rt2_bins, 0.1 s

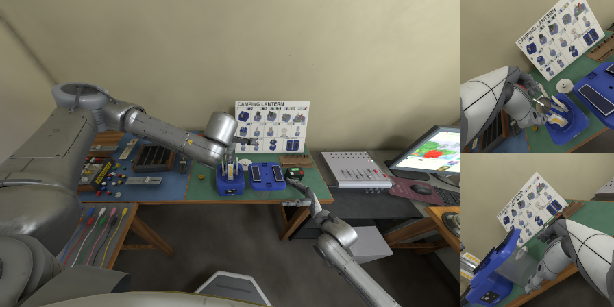R 519 -189 73, 29 94 -19, 95 -30 -1, 104, tips 9 -11 133, 25 111 135, 7 113 135, -11 113 132. L 563 70 233, 0 1 -100, -100 -5 0, 52, tips 13 -17 134, 25 -85 136, 7 -85 135, -11 -43 71. Base. Head 8 46. Camera 134 10 683, 69 10 -72, 14 -99 0

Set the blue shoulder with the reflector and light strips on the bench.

0 128 128 128 128 128 128 1 128 128 128 128 128 128 128 128 128 128 128 128 128 128 128 128 128 100 80 128 131 128 128 125 128 128 125 128 128 128 128 128 128 128 128 128
